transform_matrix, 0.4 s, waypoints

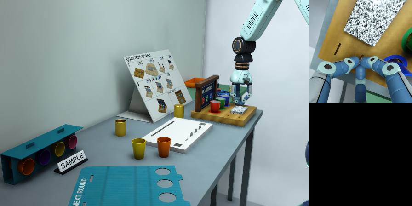R 329 -220 47, 0 0 -100, 100 -10 0, 2, tips 0 -11 147, 7 4 146, -7 4 146. Base. Camera 129 1127 398, 40 -88 -26, -91 -42 1
matrix: 0.097 0.995 -0.005 0.329 0.995 -0.097 0.000 -0.220 0.000 -0.005 -1.000 0.047; gripper: 0.002; thumb: 0.000 -0.011 0.147; index: 0.007 0.004 0.146; middle: -0.007 0.004 0.146
base: 0.000 0.000 0.000

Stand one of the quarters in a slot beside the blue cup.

matrix: 0.097 0.995 -0.005 0.329 0.995 -0.097 0.000 -0.221 0.000 -0.005 -1.000 0.047; gripper: 0.016; thumb: 0.000 -0.016 0.146; index: 0.014 0.008 0.146; middle: -0.013 0.007 0.146
